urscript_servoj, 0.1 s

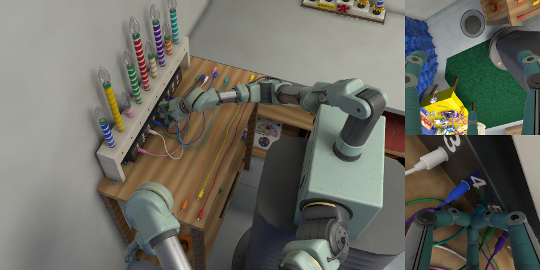R joints 40 35 -41 96 47 -90 135, 643 -291 30, 66 -13 -74, 21 -92 34, 2, tips 0 -10 132, 5 3 129, -9 6 133. L joints 137 58 -112 106 -107 127 -88, 399 332 363, 0 0 -100, 0 -100 0, 142, tips 0 82 147, 71 -41 147, -71 -41 147. Torso joints 328. Base. Camera 192 618 1303, 18 -55 -82, -96 -27 -3
servoj([0.6991, 0.6171, -0.7240, 1.6718, 0.8151, -1.5753, 2.3508]) # right
rq_move(252) # right
set_thumb([0.000, -0.010, 0.132]) # right
set_index([0.005, 0.003, 0.129]) # right
set_middle([-0.009, 0.006, 0.133]) # right
servoj([2.3957, 1.0065, -1.9463, 1.8571, -1.8620, 2.2239, -1.5421]) # left
rq_move(0) # left
set_thumb([0.000, 0.082, 0.147]) # left
set_index([0.071, -0.041, 0.147]) # left
set_middle([-0.071, -0.041, 0.147]) # left
set_torso([0.328])
set_base([0.000, 0.000, 0.0000])

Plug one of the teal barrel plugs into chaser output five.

servoj([0.6911, 0.6188, -0.7194, 1.6854, 0.8053, -1.5807, 2.3636]) # right
rq_move(255) # right
set_thumb([0.000, -0.008, 0.130]) # right
set_index([0.007, 0.004, 0.129]) # right
set_middle([-0.005, 0.003, 0.128]) # right
servoj([2.3939, 1.0049, -1.9467, 1.8543, -1.8620, 2.2229, -1.5430]) # left
set_base([0.000, 0.000, -0.0002])
